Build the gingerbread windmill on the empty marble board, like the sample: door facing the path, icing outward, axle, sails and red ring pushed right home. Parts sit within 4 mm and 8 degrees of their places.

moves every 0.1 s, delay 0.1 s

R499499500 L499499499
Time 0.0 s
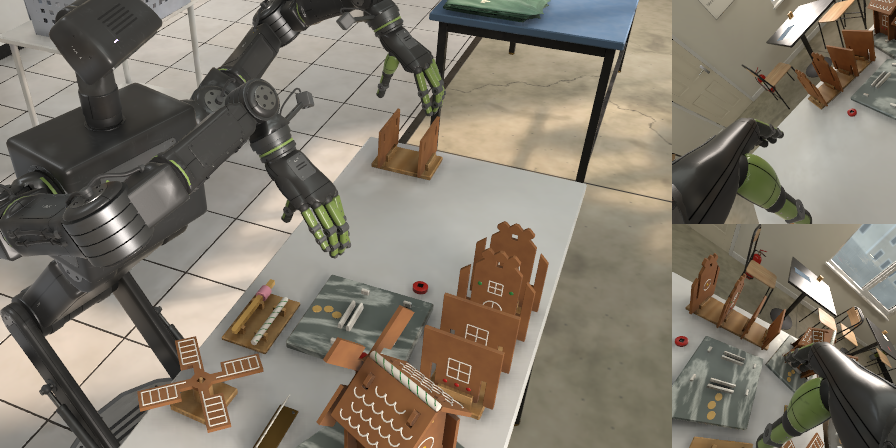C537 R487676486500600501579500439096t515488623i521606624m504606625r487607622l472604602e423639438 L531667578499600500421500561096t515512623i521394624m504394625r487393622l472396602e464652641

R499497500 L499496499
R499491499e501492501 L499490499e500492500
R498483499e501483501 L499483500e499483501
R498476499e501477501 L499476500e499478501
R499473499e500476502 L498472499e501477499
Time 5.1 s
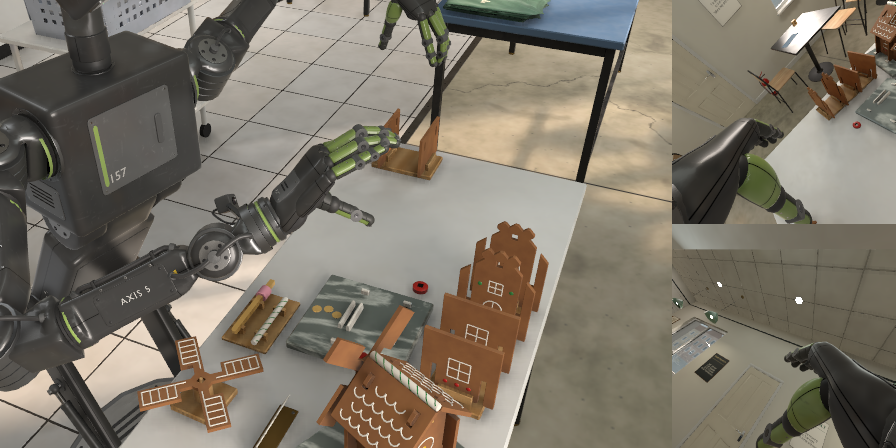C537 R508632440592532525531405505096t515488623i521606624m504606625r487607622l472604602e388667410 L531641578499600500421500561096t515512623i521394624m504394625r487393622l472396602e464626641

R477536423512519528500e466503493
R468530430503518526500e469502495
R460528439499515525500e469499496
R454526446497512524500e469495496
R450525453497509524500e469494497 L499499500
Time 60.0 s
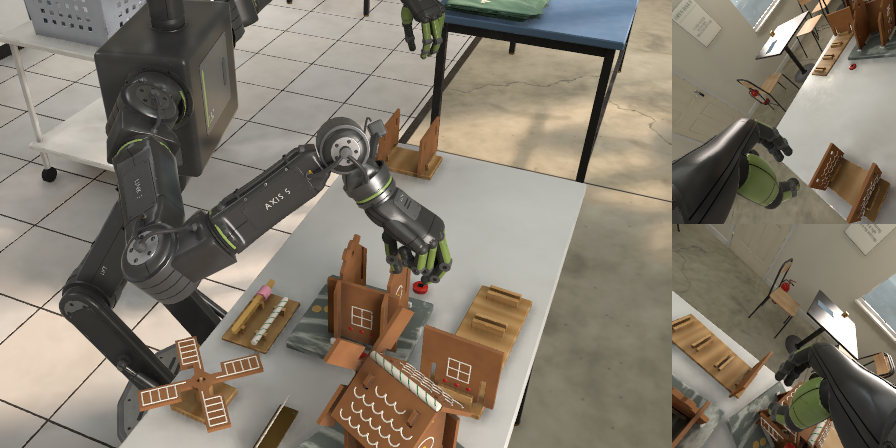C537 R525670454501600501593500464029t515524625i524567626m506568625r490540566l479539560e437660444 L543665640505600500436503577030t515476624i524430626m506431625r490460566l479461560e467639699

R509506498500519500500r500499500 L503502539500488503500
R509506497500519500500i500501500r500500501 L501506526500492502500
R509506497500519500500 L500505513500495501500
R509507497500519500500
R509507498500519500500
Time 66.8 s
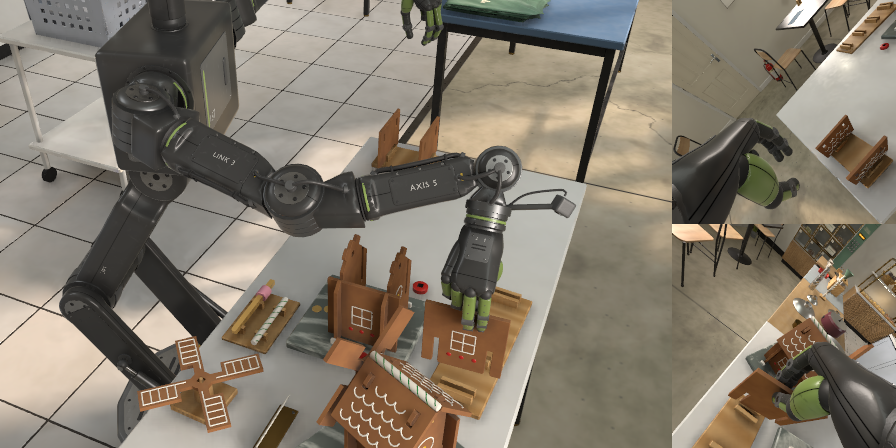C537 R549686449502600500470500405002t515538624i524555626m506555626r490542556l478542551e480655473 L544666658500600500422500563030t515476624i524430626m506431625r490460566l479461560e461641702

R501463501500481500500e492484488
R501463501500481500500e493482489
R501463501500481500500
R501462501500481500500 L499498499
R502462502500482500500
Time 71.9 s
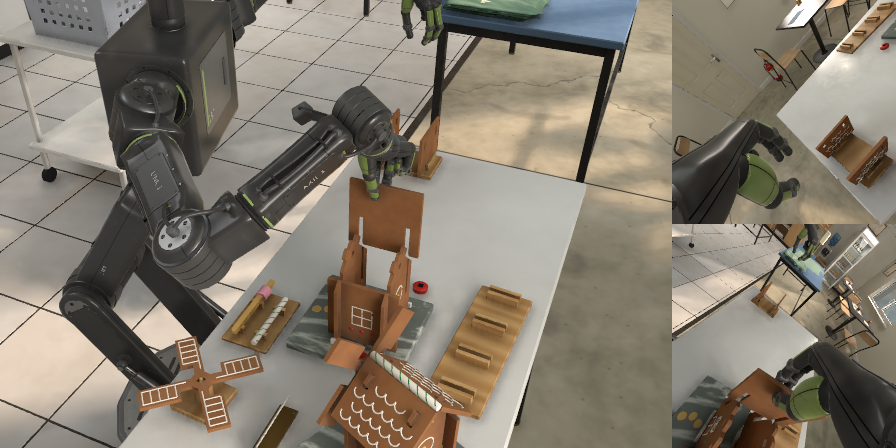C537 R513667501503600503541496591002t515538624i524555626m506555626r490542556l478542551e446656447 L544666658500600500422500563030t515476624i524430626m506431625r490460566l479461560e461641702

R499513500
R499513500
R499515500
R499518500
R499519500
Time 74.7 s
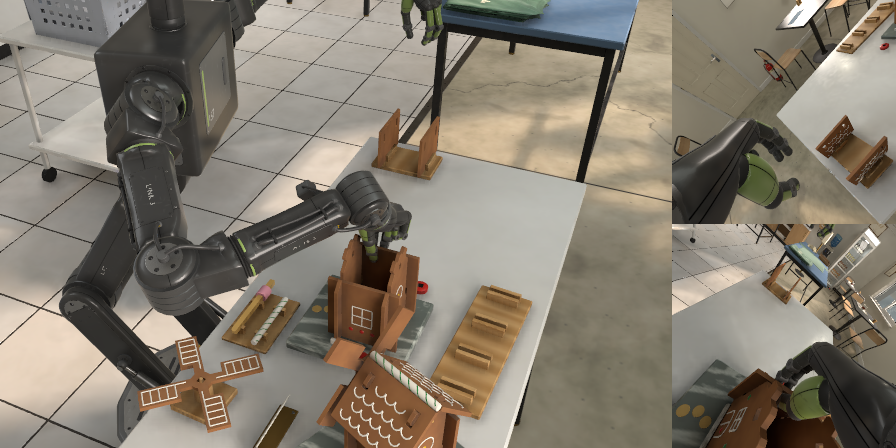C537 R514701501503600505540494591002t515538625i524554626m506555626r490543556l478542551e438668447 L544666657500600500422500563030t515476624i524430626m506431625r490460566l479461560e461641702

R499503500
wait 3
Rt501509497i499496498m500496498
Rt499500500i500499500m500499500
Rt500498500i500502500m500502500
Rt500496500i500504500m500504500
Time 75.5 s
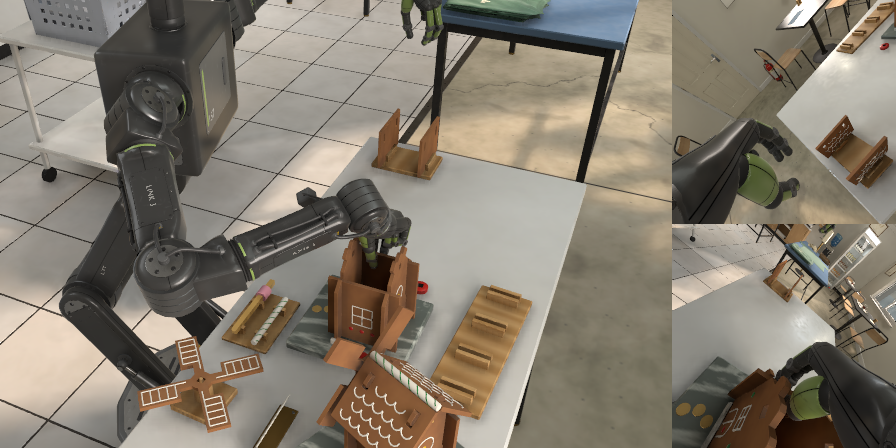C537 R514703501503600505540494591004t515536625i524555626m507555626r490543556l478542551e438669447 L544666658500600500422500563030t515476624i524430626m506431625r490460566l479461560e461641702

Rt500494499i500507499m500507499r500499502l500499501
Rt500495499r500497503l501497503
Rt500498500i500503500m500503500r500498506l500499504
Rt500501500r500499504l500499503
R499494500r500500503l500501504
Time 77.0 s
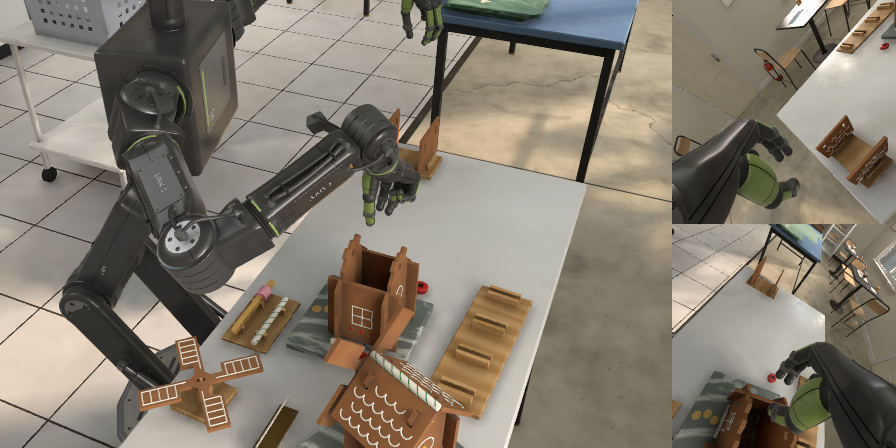C537 R514677501488599496556510582032t515523624i524571626m507570625r490540566l479539559e448659448 L544666658500600500422500563030t515476624i524430626m506431625r490460566l479461560e461641702

R500487500496508506500
R499492499498505503500
R498496499499502502500
hold
hold
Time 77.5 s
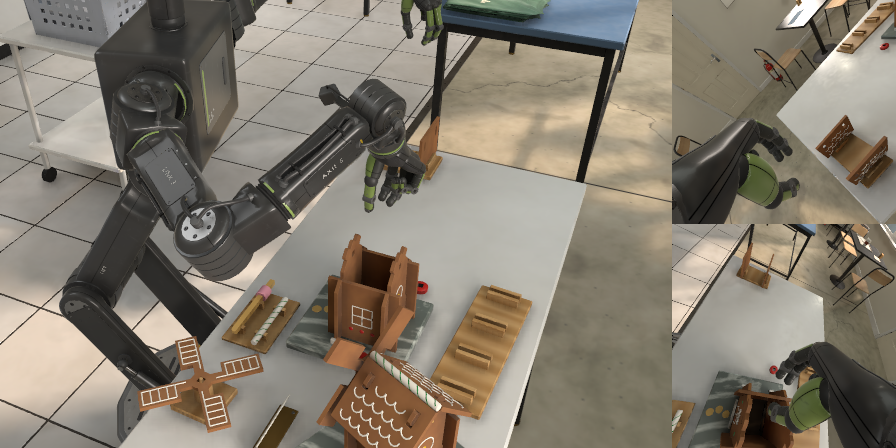C537 R514672501479597493564519575033t515523625i524571626m507570625r490540566l479539559e454655450 L544666658500600500422500563030t515476624i524430626m506431625r490460566l479461560e461641702

hold
hold
hold
R499500499
R499501499
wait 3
B497498497
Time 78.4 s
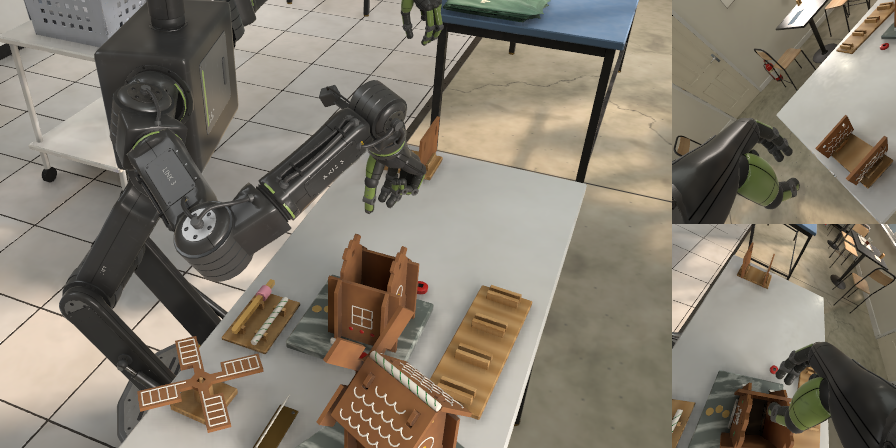C537 R514673501479597493563519575033t515523625i524571626m507570625r490540566l479539559e454655450 L544666658500600500422500563030t515476624i524430626m506431625r490460566l479461560e461641702

B487494488
B474488476
R493497497 B461482464
B452478455
B447476451
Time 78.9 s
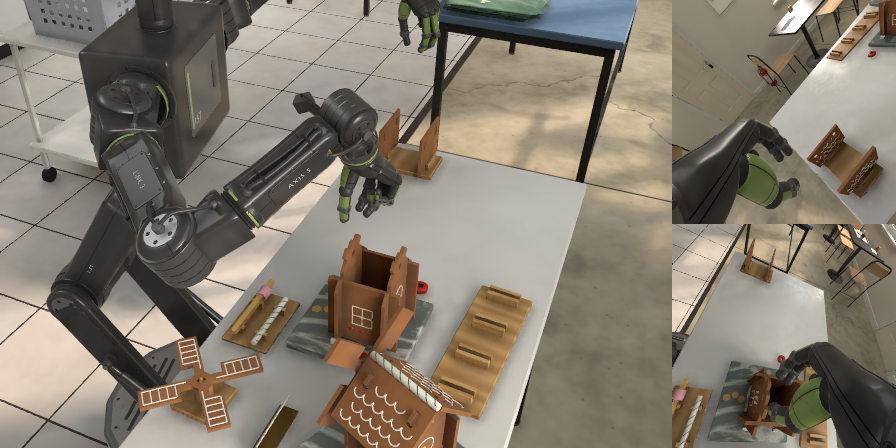C537 R495673490478597494569520569033t515523625i524571626m507570625r490540566l479539559e423655442 L538667643500600500428500569030t515476624i524430626m506431625r490460566l479461560e457641692

B447476451
B451478455
B459482462
B470487471
B483493483
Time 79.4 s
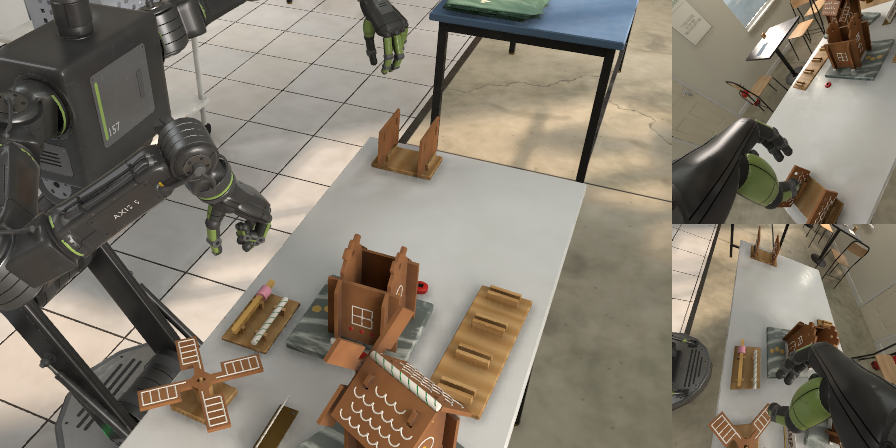C537 R453672471478598498579519558033t515523625i524571626m507570625r490540566l479539559e384655437 L519666616500600500439500579030t515476624i524430626m506431625r490460566l479461560e450641679

hold
hold
hold
hold
hold
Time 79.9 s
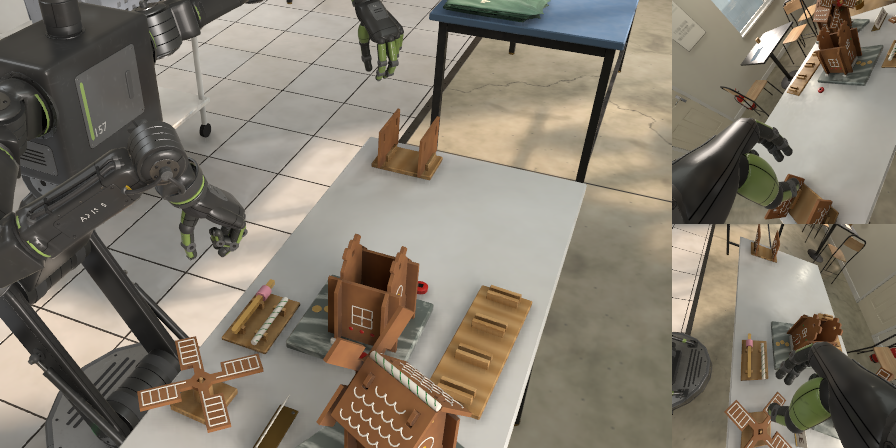C537 R447673470478597499581519555033t515523625i524571626m507570625r490540566l479539559e375655437 L518667613500600500442500581030t515476624i524430626m506431625r490460566l479461560e449641677

hold
hold
hold
hold
hold
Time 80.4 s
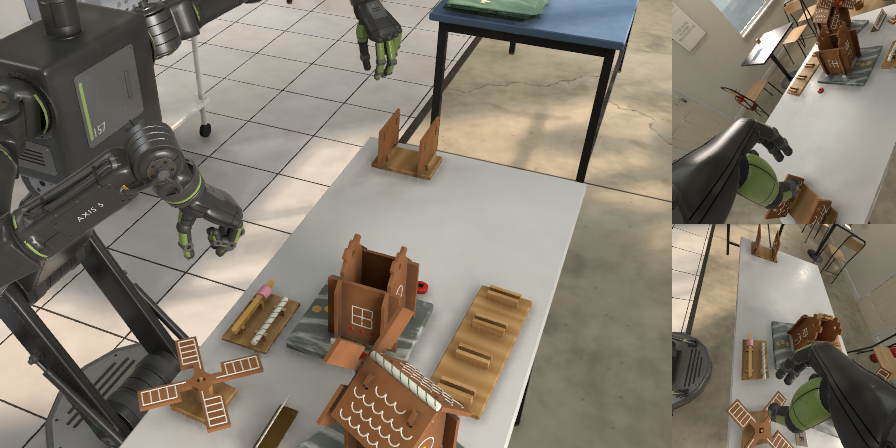C537 R446672470478598499581519555033t515523625i524571626m507570625r490540566l479539559e375655437 L517666613500600500442500581030t515476624i524430626m506431625r490460566l479461560e449641677

R500499505500503499500
R501500510499506498500
R505509517499510497500
R508519524499514497500
R509524527499517497500
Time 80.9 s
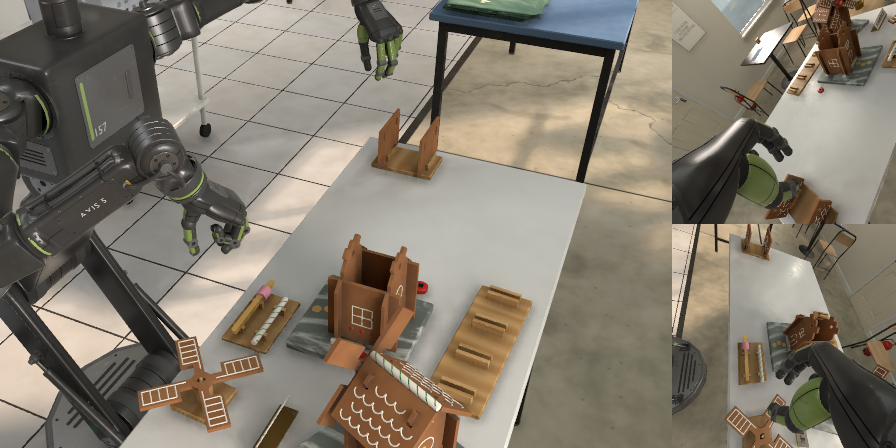C537 R448674474480598500586518548033t515523625i524571626m507570625r490540566l479539559e375656437 L517666613500600500442500581030t515476624i524430626m506431625r490460566l479461560e449641677

R509526526498517496500
R508528525498517496500
R508528525499517496500
R508528526499518496500
R508529525498518496500
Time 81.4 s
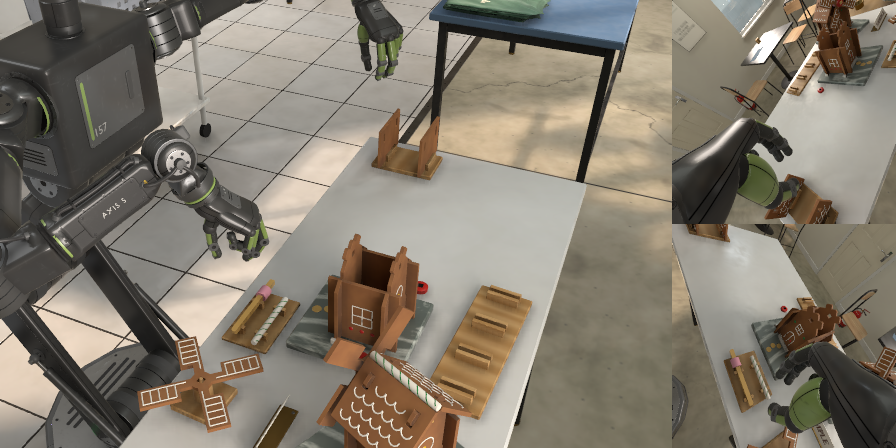C537 R454689488486599502598513518033t515523625i524571626m507570625r490540566l479539559e379663439 L517666613500600500442500581030t515476624i524430626m506431625r490460566l479461560e449641677

R508530524498518496500
R507530523498517496500
R507530523498517496500
R507530522498518496500
R506530520498517495500
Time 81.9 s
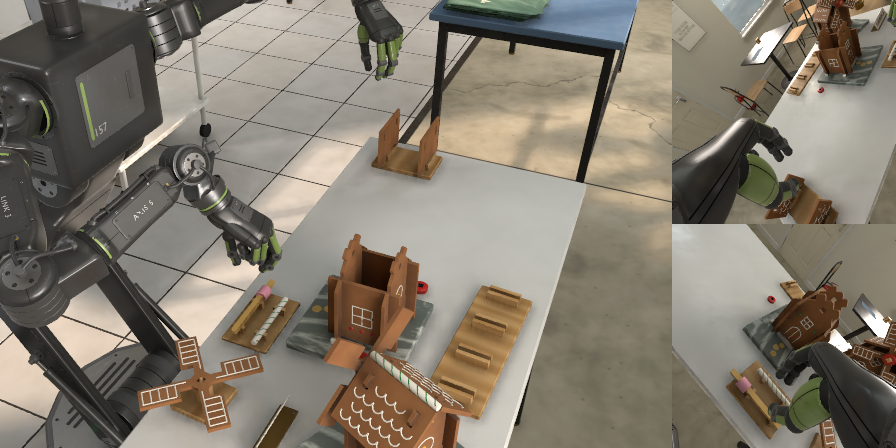C537 R460708503494600502598506481033t515523625i524571626m507570625r490540566l479539559e391677449 L517666613500600500442500581030t515476624i524430626m506431625r490460566l479461560e449641677

R505528518498515496500e516520521
R503523512499512497500e511515516
R502515506499508498500
R500508502500504499500
hold
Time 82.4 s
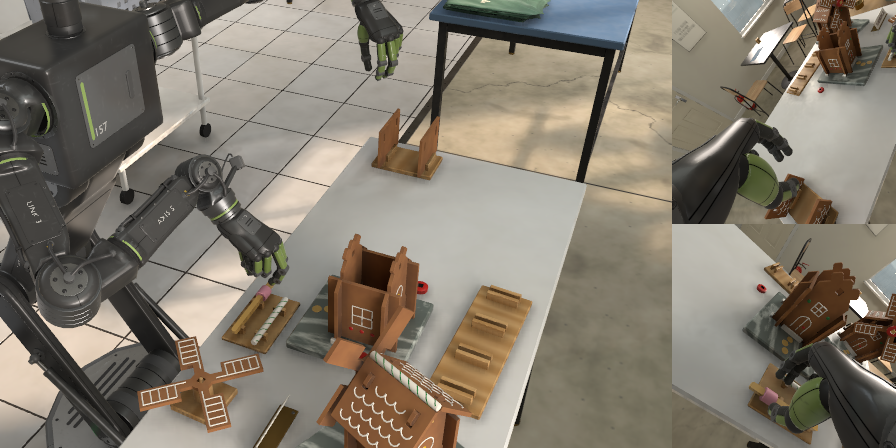C537 R463720510500600501592501460033t515523625i524571626m507570625r490540566l479539559e396684457 L517666613500600500442500581030t515476624i524430626m506431625r490460566l479461560e449641677

hold
hold
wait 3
R499498499
hold
hold
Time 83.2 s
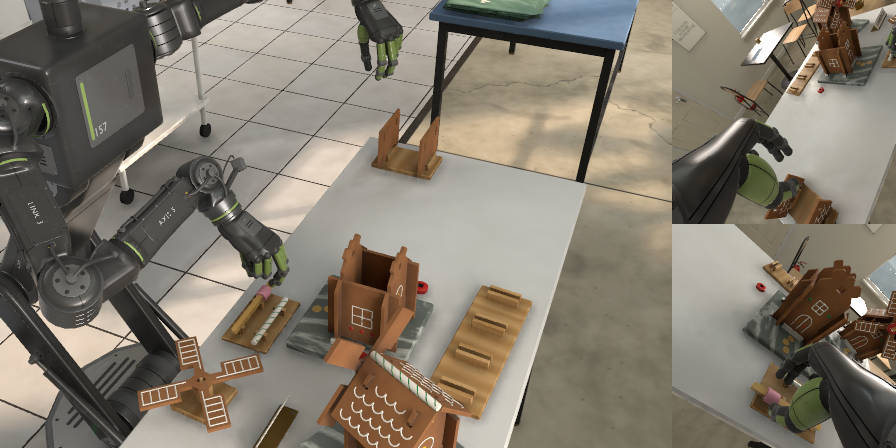C537 R463720510500600501592501460033t515523625i524571626m507570625r490540566l479539559e396684457 L517666613500600500442500581030t515476624i524430626m506431625r490460566l479461560e449641677

hold
R499505498500501499500
R499510497
R499514497499501499500
R499516498
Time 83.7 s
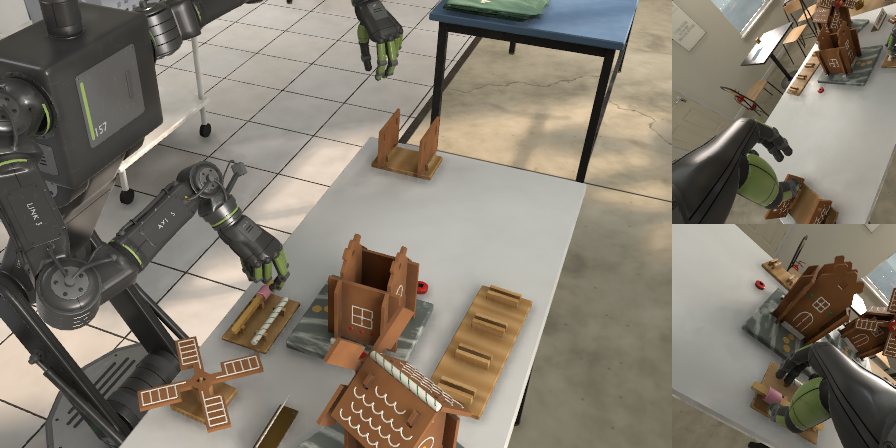C537 R463723509501600501591500459033t515523625i524571626m507570625r490540566l479539559e395685457 L517666613500600500442500581030t515476624i524430626m506431625r490460566l479461560e449641677

R499515500
R499511500
R499506500
hold
hold
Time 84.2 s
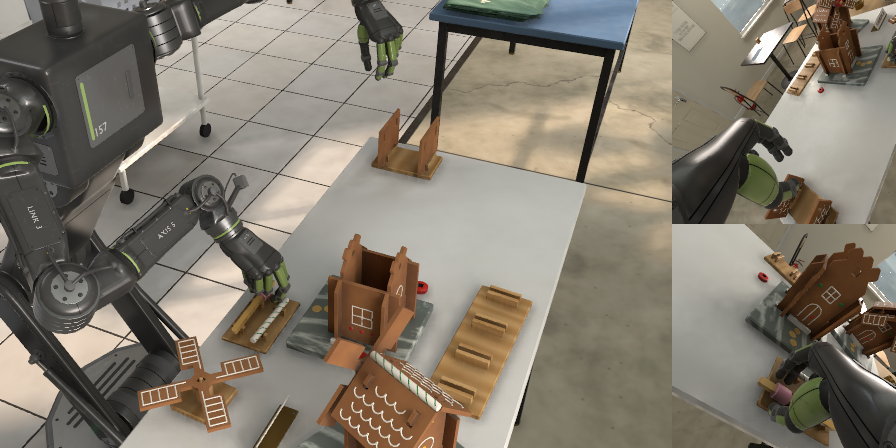C537 R463729509501600500591499458032t515523625i524571626m507570625r490540566l479539559e393688458 L517666613500600500442500581030t515476624i524430626m506431625r490460566l479461560e449641677

Rt500506500i500494500m500495500
hold
Rt500506500i500494500m500495500
Rt500505500i500494500m500495500
Rt500504500i500494500m500495500
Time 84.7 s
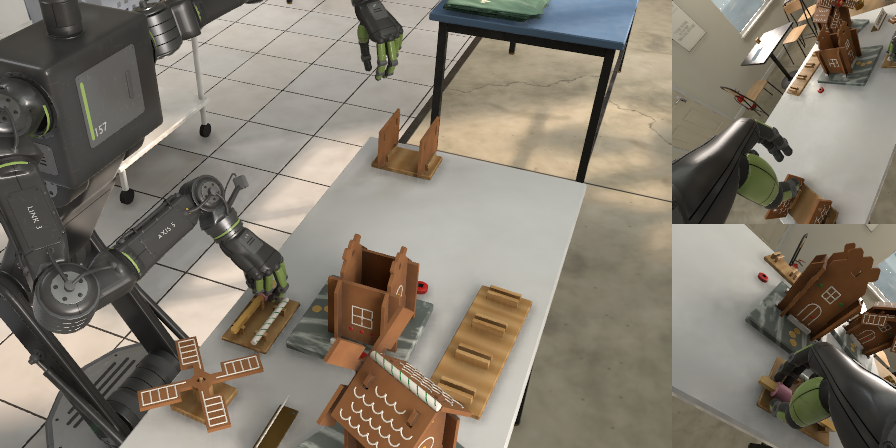C537 R463729509501600500591499458021t515529625i524565626m507565625r490540566l479539559e393688458 L517666613500600500442500581030t515476624i524430626m506431625r490460566l479461560e449641677

Rt500499500i499499500m500494500
Rt501505498i499497499m500499499
Rt501511497i499496498m500498498r500501498l500501498
Rt501515496i499494498m499497498r500500497l501500497
Rm499495498r500500497l501500497
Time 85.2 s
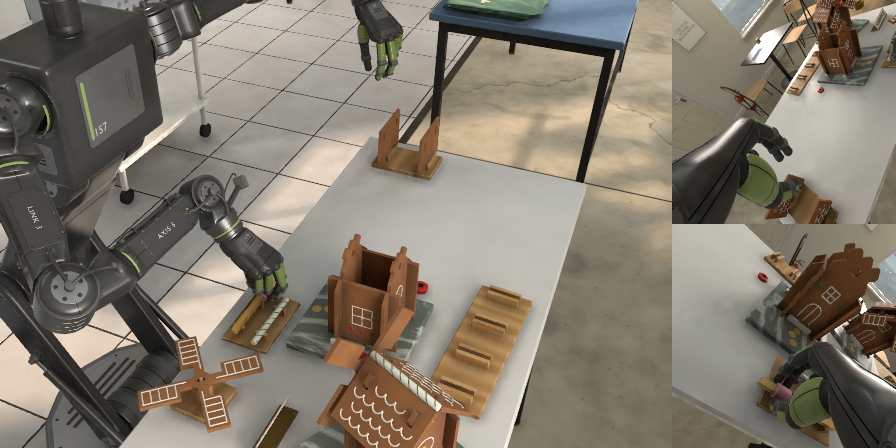C537 R463729509501600500591499458018t515530624i524562626m507563625r490540565l479539558e393688458 L517666613500600500442500581030t515476624i524430626m506431625r490460566l479461560e449641677

Ri499493498r500500497l501501497
Rt502512497r500500497l501500498
Rr500500497l500500498
R498498500r500500497l500500498
R498492500
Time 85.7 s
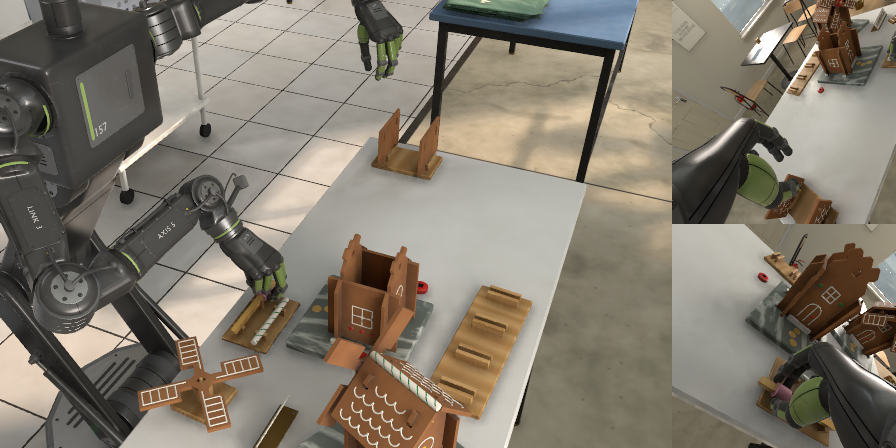C537 R463729509501600500591499458018t515530624i524562626m506563625r490540560l479540554e393688458 L517666613500600500442500581030t515476624i524430626m506431625r490460566l479461560e449641677

R499484499r500501498l500501498
R499477499500499500500e507489496
R499473500500497500500e507486495
R501471499500491500500r500501498l500501499e504484492
R504471499500485500500e502482490
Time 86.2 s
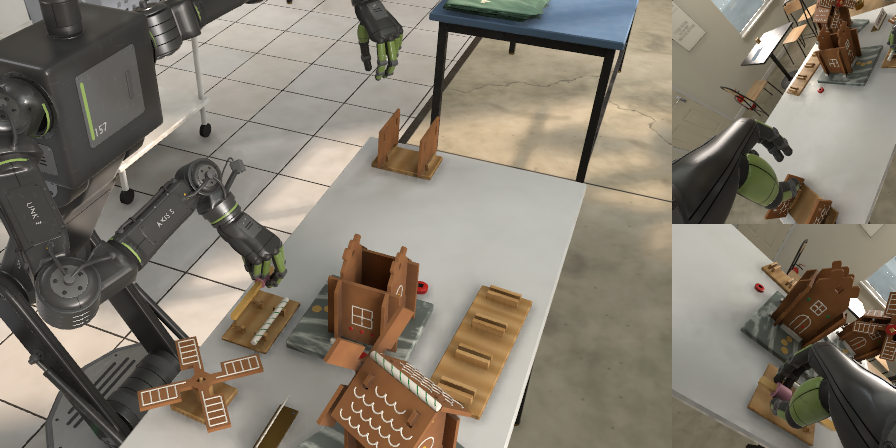C537 R463719509501600500592499462018t515530624i524562626m506563625r490541558l479541552e395684456 L517666613500600500442500581030t515476624i524430626m506431625r490460566l479461560e449641677

R506473500500483500500e501481489
R509473500500482500500t501512497r499502499l500501499e502481491
R512473500500482500500
R514474500500482500500
R515475501500482500500
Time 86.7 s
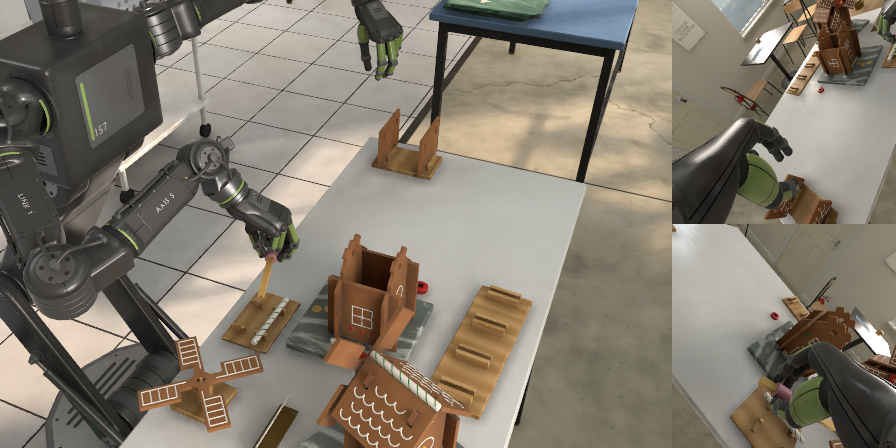C537 R468704509501600500600499494018t515530624i524562626m506563625r490543556l478542551e396674451 L517666613500600500442500581030t515476624i524430626m506431625r490460566l479461560e449641677

R515476501501482500500
R514475501501482500500
R514474501500482500500
R514475501500482500500
R512474501500482499500
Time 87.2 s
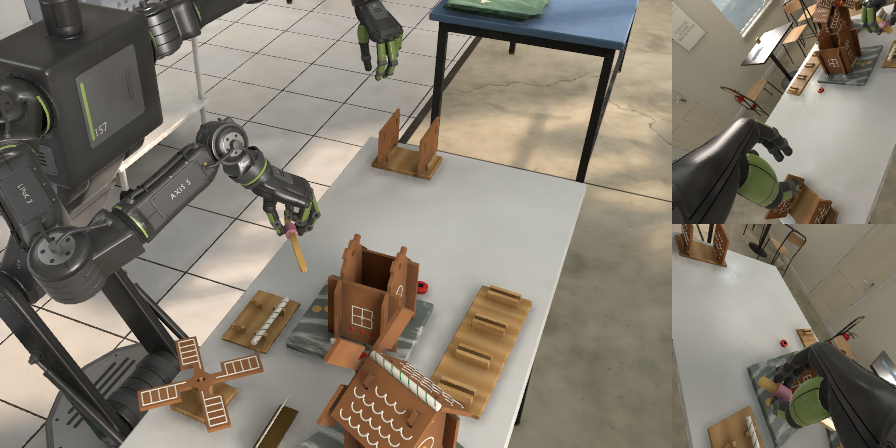C537 R477691510501600500596499528018t515530624i524562626m506563625r490543556l478542551e401666451 L517666613500600500442500581030t515476624i524430626m506431625r490460566l479461560e449641677

R506472502500482499500
R499472502500482500500
R488478501500482500500
R479485501500482499500
R475497498500482499500
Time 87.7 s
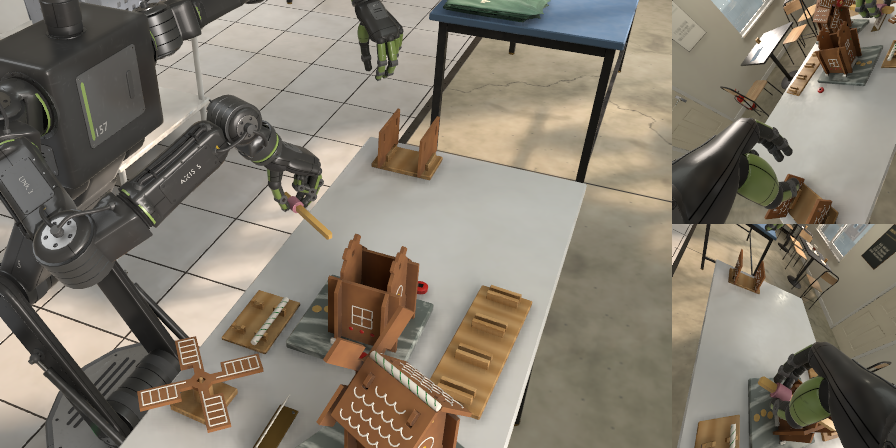C537 R477679511501600500581499559018t515530624i524562626m506563625r490543556l478542551e404659451 L517666613500600500442500581030t515476624i524430626m506431625r490460566l479461560e449641677

R476508495500482500500
R486519493500482501500
R497524492500482501500
R506524492500482500500
R510521493500483500500
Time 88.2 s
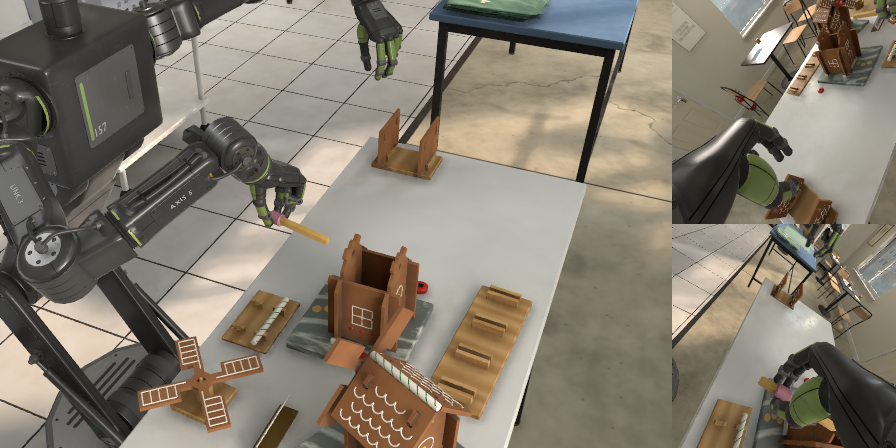C537 R470686508501600501557499582018t515530624i524562626m506563625r490543556l478542551e399664449 L517666613500600500442500581030t515476624i524430626m506431625r490460566l479461560e449641677

R508515494500487500500
R505510496500492500500
R502504498500496500500
hold
hold
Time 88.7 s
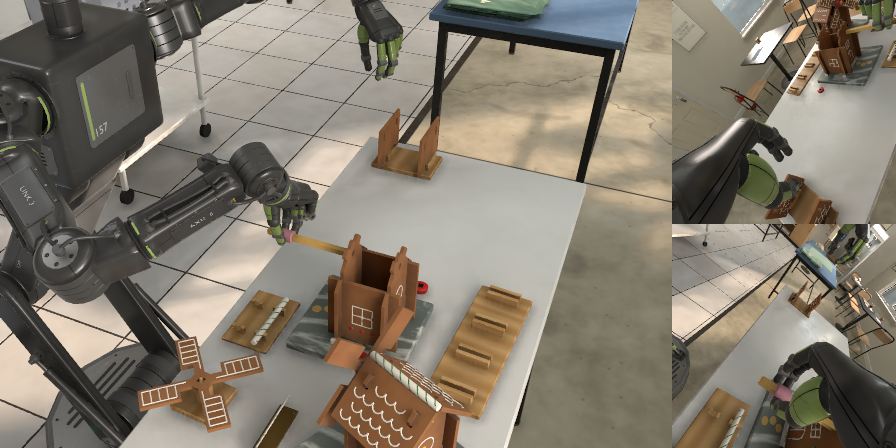C537 R474693506501600501542499591018t515530624i524562626m506563625r490543556l478542551e402667452 L517666613500600500442500581030t515476624i524430626m506431625r490460566l479461560e449641677

hold
R501499498498499499500
R503498497497499499500
R504498497
R504499498
R504499497
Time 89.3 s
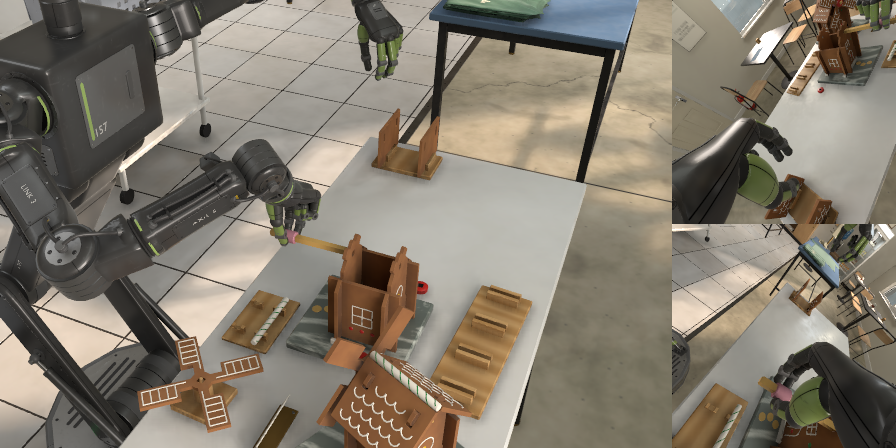C537 R476692506501600498541501591018t515530624i524562626m506563625r490543556l478542551e403666453 L517666613500600500442500581030t515476624i524430626m506431625r490460566l479461560e449641677

R504499497
R502498498
hold
hold
hold
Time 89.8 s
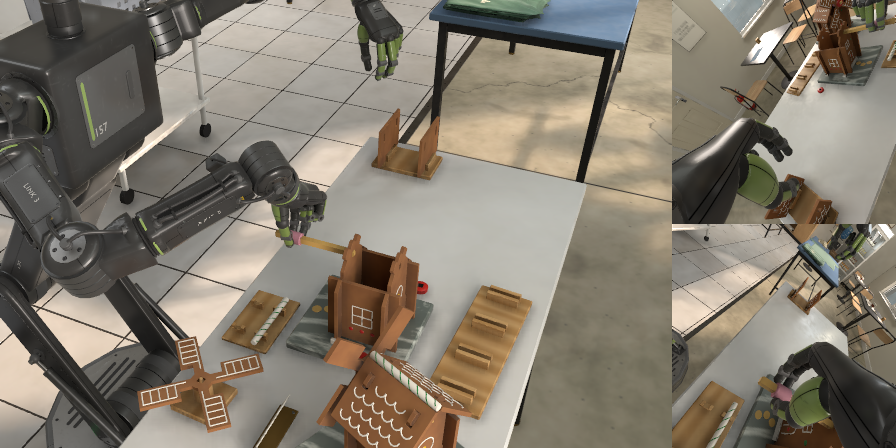C537 R478692505502600498541501591018t515530624i524562626m506563625r490543556l478542551e404666454 L517666613500600500442500581030t515476624i524430626m506431625r490460566l479461560e449641677

hold
R508499495
R517499491
R521499490e515491510
R520499490
R520498490
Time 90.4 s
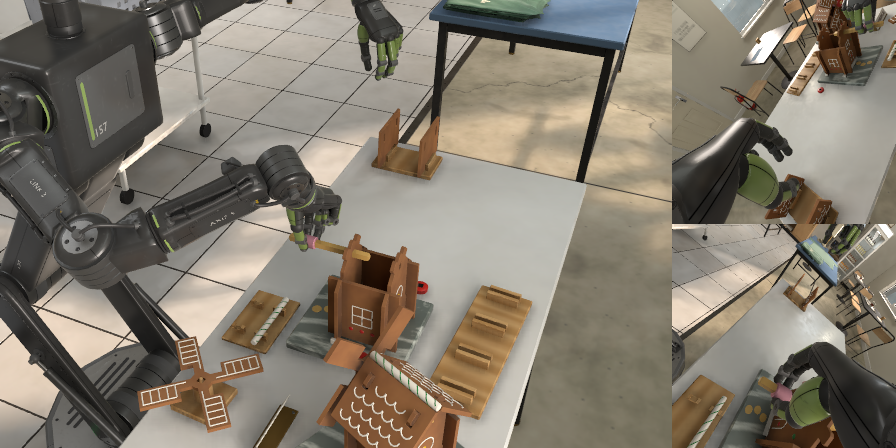C537 R487692501501600499541501591018t515530624i524562626m506563625r490543556l478542551e410663457 L517666613500600500442500581030t515476624i524430626m506431625r490460566l479461560e449640677

R519499490
R515499492
R510499494
R506499496
R505498496
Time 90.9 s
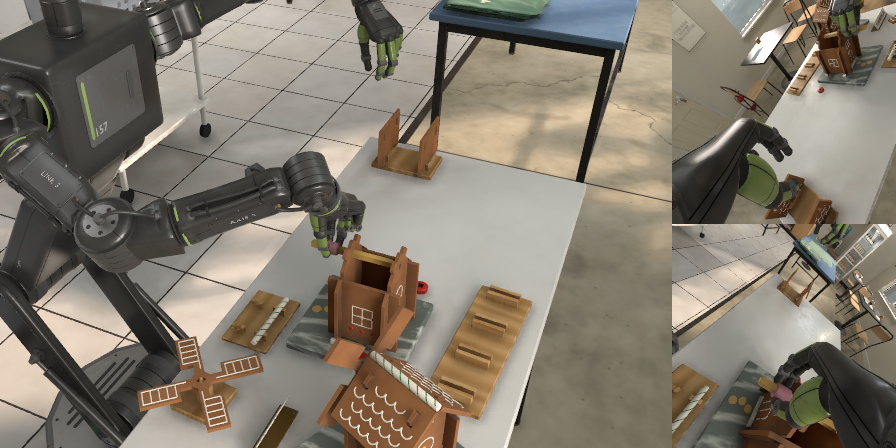C537 R494692497501600499541501591018t515530624i524562626m506563625r490543556l478542551e415661462 L517666613500600500442500581030t515476624i524430626m506431625r490460566l479461560e449640677

R504498497
R504498497
hold
hold
hold
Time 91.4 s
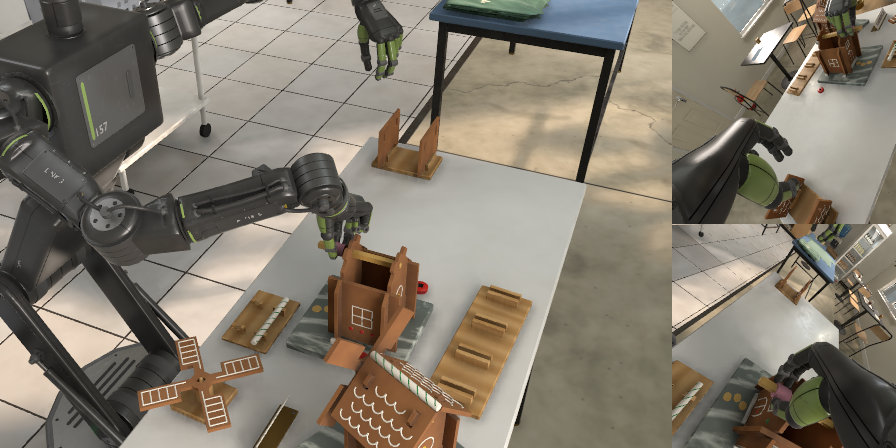C537 R497692496502600499541501591018t515530624i524562626m506563625r490543556l478542551e417660464 L517666613500600500442500581030t515476624i524430626m506431625r490460566l479461560e449640677

hold
hold
R498500500
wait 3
R498498499500499500500t501506499i499496499m500497499
Rt501500500i500499500m500499500
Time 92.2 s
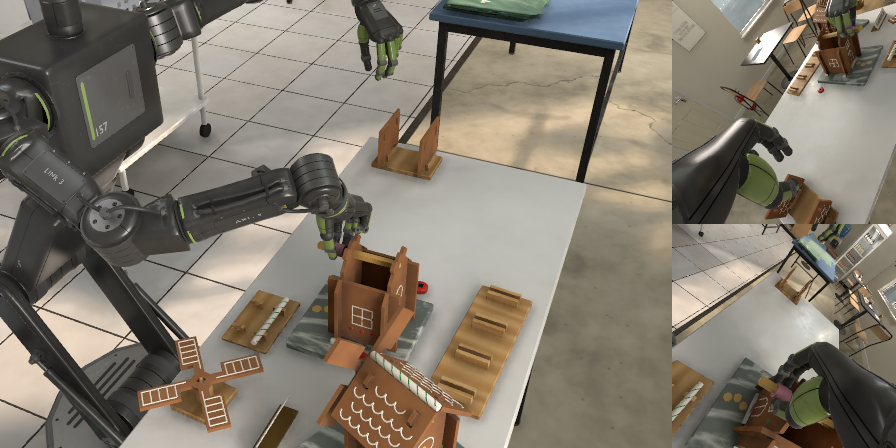C537 R497692496502600499541501591018t515530624i524562626m506563625r490543556l478542551e417660464 L517666613500600500442500581030t515476624i524430626m506431625r490460566l479461560e449640677

R498499500500500500500t500498500i500502500m500502500
Rt500496500i500505500m500505500
Rt500495500i500507500m500507500r500499502l500499501
Rm500505500r501496504l501497503
Rt500498500m500502500r500499505l501498506
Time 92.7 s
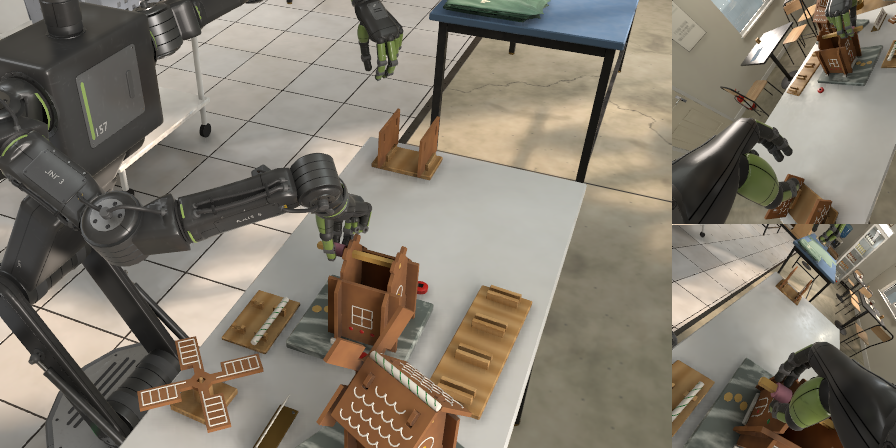C537 R497692496501600499540501591027t514526625i524567626m506568626r490543556l478542551e417660464 L517666613500600500442500581030t515476624i524430626m506431625r490460566l479461560e449640677

Rr500499503l501499504
R499494499i500499500r500501505l500500502 L502499501500499500500t500497500i500503500m500501500
R499486499l500500502 L508499503501496499500t501492499i500505499m500504499r500500499l500500499
R497478499500501500500 L517506506502492498500t500497499i500503499m500502499r499500500l500500499
R494472496500502500500r500500502 L527519510503489498500t501492499i500504499m500504499r500500499l500500499
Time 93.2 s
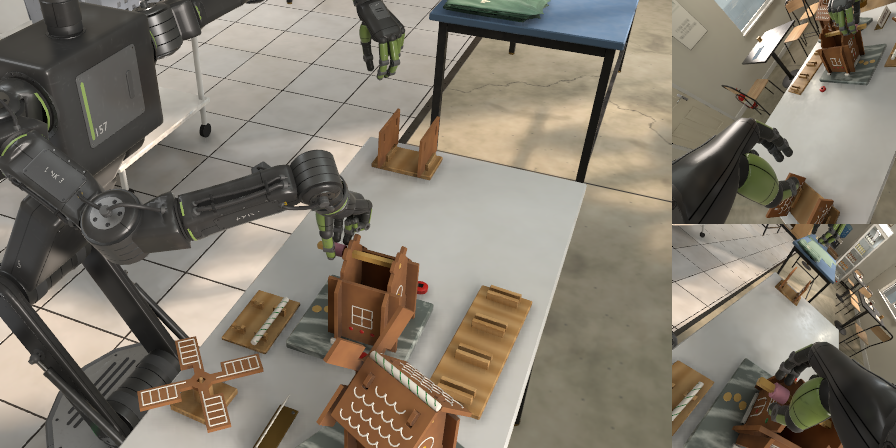C537 R497690496501600498540501591031t514524625i524569626m506570626r490541563l478540556e417659464 L519666613500600500440500580025t515473624i524433626m506432625r490460566l479461559e449640677

R487471487500506500500l500500502 L533530512503487497500t500502501i500499501m500500501r500500501l500500501
R476476475500512500500 L534535512503485497500i500499501
R467479465501516500500r500499501e464497465 L533537511503485497500
R464483462501516500500 L531537511504485496500
R464485462501516500500l501499501 L529538511504485496500
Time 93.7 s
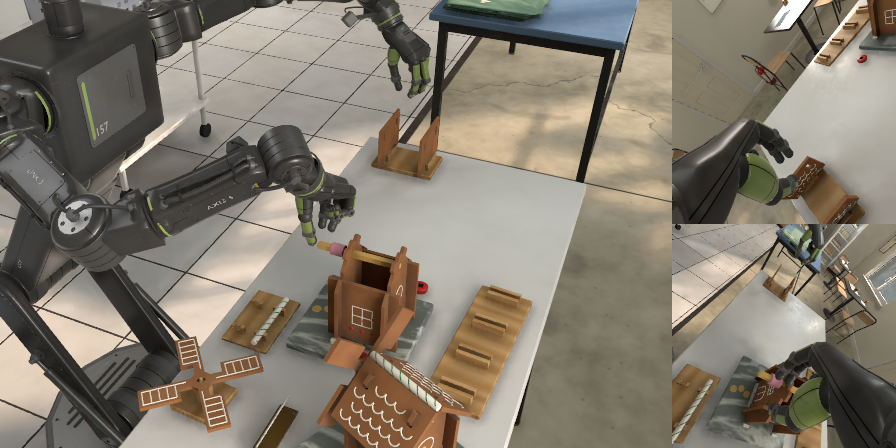C537 R486676485501600499557501582031t514524625i524569626m506570626r490541566l478540559e403655450 L539685621503600507420498561023t515472625i524434626m506433626r490460566l479461560e455643672

R464487462500517500500 L528540511503485496500
R465488463500516500500 L523535509503487497500e513505487
R465489463500516500500 L514526506502491498500e510503490
R464488461501516500500 L507515503501494498500e506502494
R463490461501516501500 L501506501
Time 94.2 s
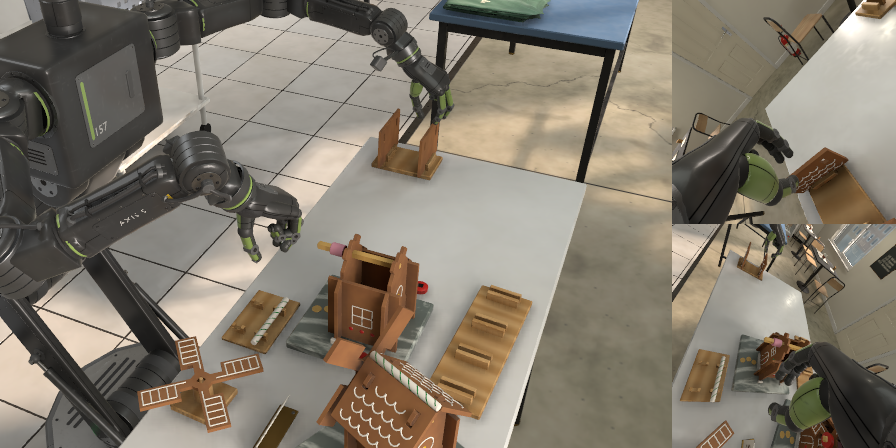C537 R469670466502600498578500563031t514524625i524569626m506570626r490540566l479539560e384654440 L550702626505599513409499542023t515472625i524434626m506433626r490460566l479461560e460645667

R463490461500516501500
R464491461500516500500
R465492462500516500500
R464493462500516500500 L499499500
R464495461500516500500
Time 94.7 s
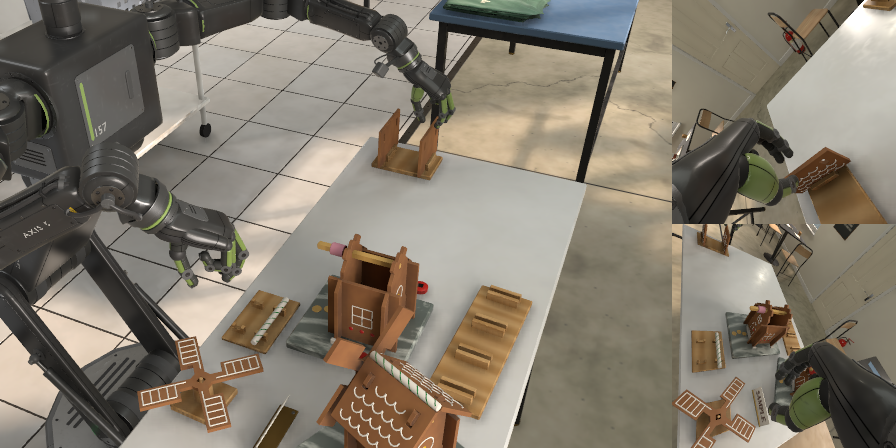C537 R450665445501600499593500537031t514524625i524569626m506570626r490540566l479539560e361652435 L551704626506599514408500540023t515472625i524434626m506433626r490460566l479461560e461646667

R465497463500516500500
R471500470500513501500
R480503479500509501500
R489505489500506500500
hold
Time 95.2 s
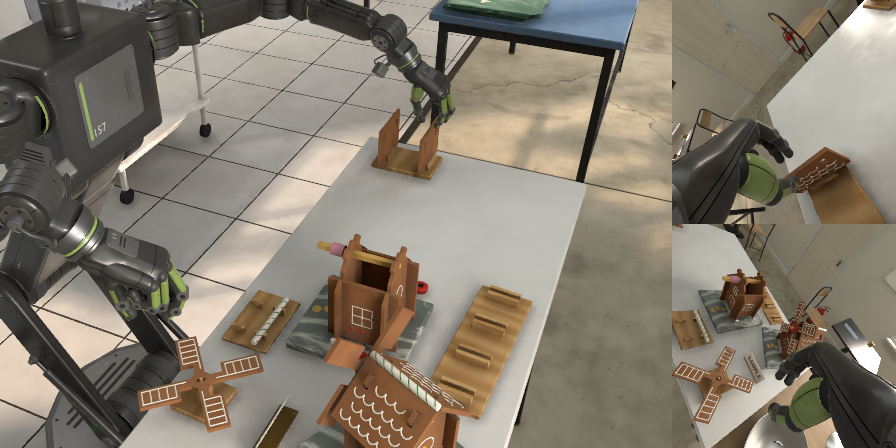C537 R433666427500600499599500511031t514524625i524569626m506570626r490540566l479539560e342648436 L551704626506599514408500540023t515472625i524434626m506433626r490460566l479461560e461646667

hold
R499499501
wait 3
R499499501 L499499501
hold
R500499501 L499499501
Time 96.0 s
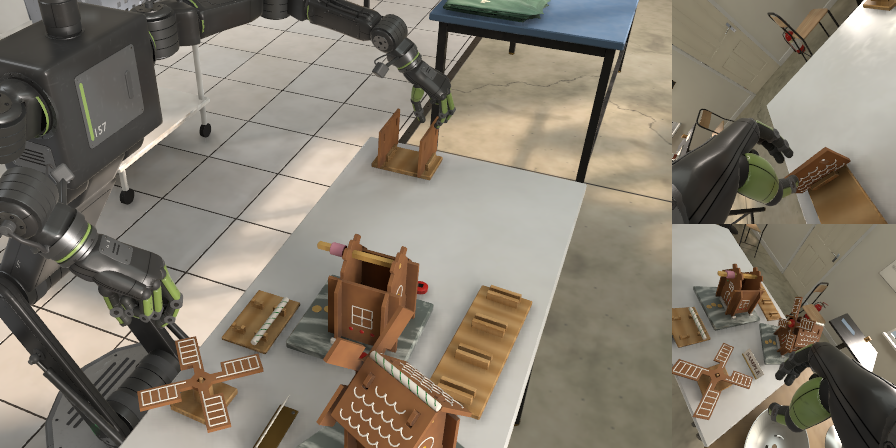C537 R433666427500600499600500510031t514524625i524569626m506570626r490540566l479539560e342648436 L551704626506599514408500540023t515472625i524434626m506433626r490460566l479461560e461646667

hold
hold
L500506503501500500500
L500514504
L500518504
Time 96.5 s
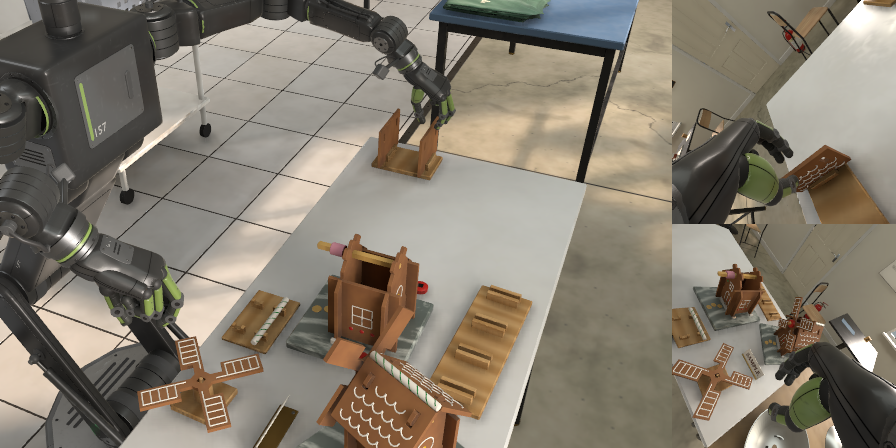C537 R433666427500600499600500510031t514524625i524569626m506570626r490540566l479539560e342648436 L551706627506599515408499540023t515472625i524434626m506433626r490460566l479461560e461646667

L501516504
L500510503
hold
L499499500
Lt500494500i500506500m500506500
hold
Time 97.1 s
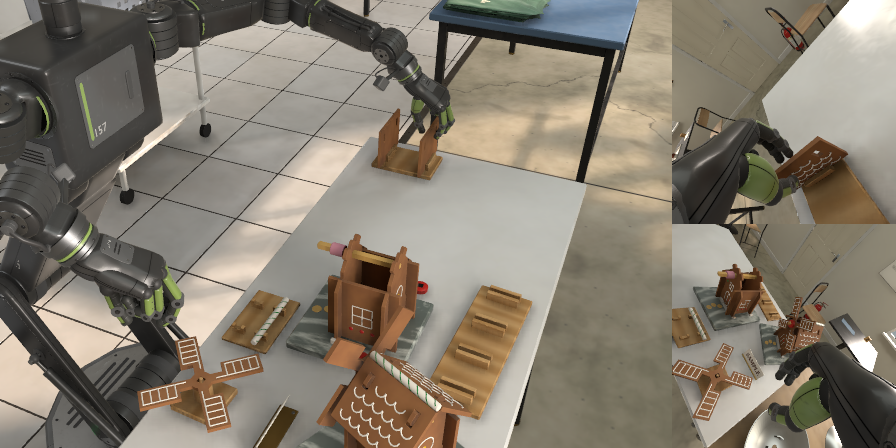C537 R433666427500600499600500510031t514524625i524569626m506570626r490540566l479539560e342648436 L551712628506599515408499540023t515472625i524434626m506433626r490460566l479461560e461648666

Lt500494500i500507500m500506500
Lt500495500i500507500m500506500
Lt500495500i500507500m500506500
Lt500495500i500507500m500506500
Lt500500499i500503499m500506499
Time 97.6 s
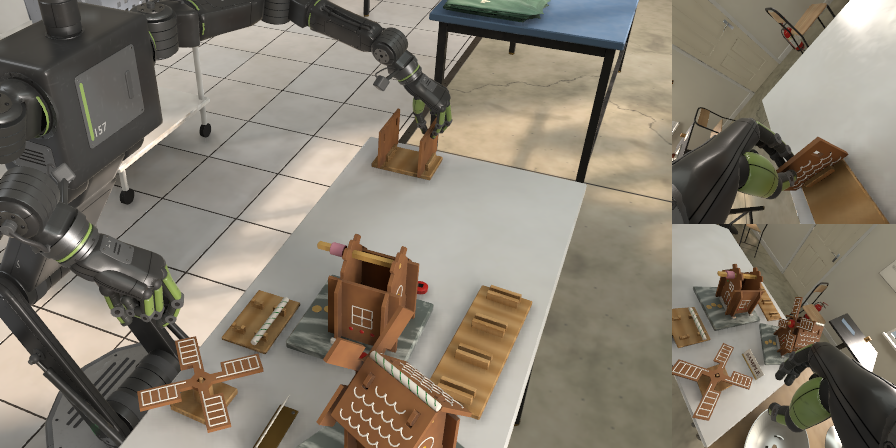C537 R433666427500600499600500510031t514524625i524569626m506570626r490540566l479539560e342648436 L552712628506599515408499540006t515464625i524444626m506443626r490460566l479461560e461648666

Lt500495498i499505498m500503498
Lt501485495i498507497m500505497r500500498l500500498
Lt502477492i497510496m500507496r500500497l501500497
Lt503476490i497511495m499508495r500500497
Lt502477491i497512495m499509495r500500497l501499497
